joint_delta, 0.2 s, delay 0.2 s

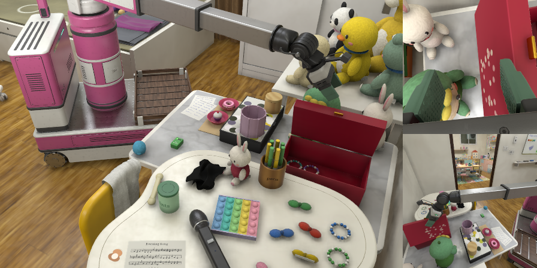R joints 45 89 281 282 15 -50 161, 823 -839 319, 59 -30 -75, -51 -86 -6, 66. Camera 238 -1823 960, 11 78 -62, 99 -13 0

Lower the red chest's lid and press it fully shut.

R493490524524490497514500
